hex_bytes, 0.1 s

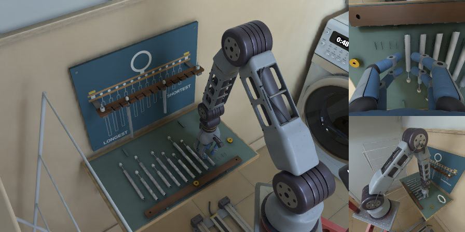R 129 1127 900, 0 100 1, -83 0 -56, 18, tips 19 -17 147, 18 17 146, -18 17 147, -18 -17 147. Base. Camera 1165, -1 71 70, 100 1 0

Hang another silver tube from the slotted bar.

800800800800800800DA9800800800800800800800800800800800800800800800
